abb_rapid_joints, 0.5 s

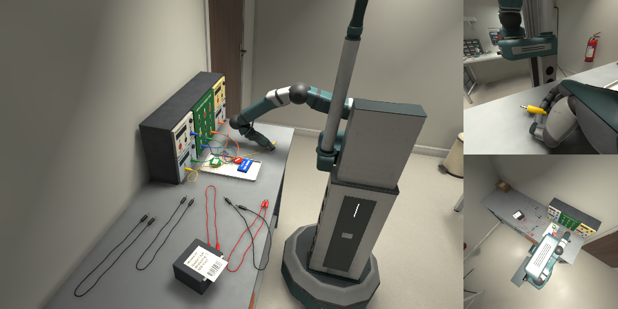R joints -87 68 62 105 -121, 120 432 -3, 49 -51 -71, -72 -69 0, 3, tips 19 34 106, 18 60 107, 7 43 74. Torso joints 620. Base. Camera -1168 298 857, 78 22 -58, 27 -96 0
MoveAbsJ [-86.9,68.2,62.0,105.3,-121.4], vmax, fine, tool0;
g_MoveTo 2.7;
Set_thumb [18.6,34.0,106.2];
Set_index [18.4,60.3,107.0];
Set_middle [6.6,43.2,74.4];
Set_torso [619.9];
Set_base [0.0,0.0,0.0];

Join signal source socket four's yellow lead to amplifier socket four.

MoveAbsJ [-87.2,64.2,63.8,106.7,-119.1], vmax, fine, tool0;
g_MoveTo 0.0;
Set_thumb [18.4,41.4,102.5];
Set_index [19.6,50.7,104.2];
Set_middle [6.6,43.4,69.3];
